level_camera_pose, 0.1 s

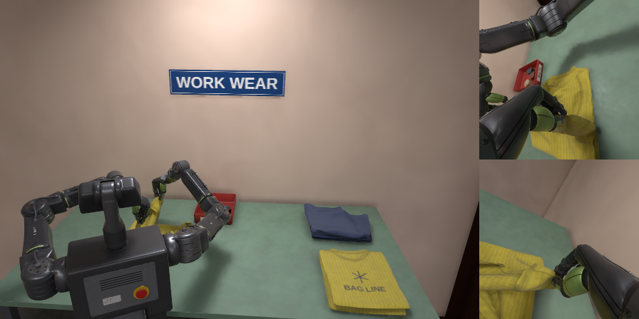R -395 815 1519, -16 99 2, -86 -15 49, 0, tips 14 36 124, 21 50 125, 6 48 125, -13 47 122, -28 49 109. L -429 815 1303, -17 99 1, -90 -15 -40, 0, tips 14 -44 124, 23 -53 126, 4 -52 126, -13 -47 122, -27 -49 109. Base. Camera 994, 0 37 93, 100 0 0
R401704630484599502414485549000t500500500i500500500m500500500r500500500l500500500 L393704576483599501410485460000t500500500i500500500m500500500r500500500l500500500 B500500500

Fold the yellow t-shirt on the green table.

R402704630484599502414485549000t504531486i498482492m499491495 L394704576483599501410485460000t505469484i496518492m501510495
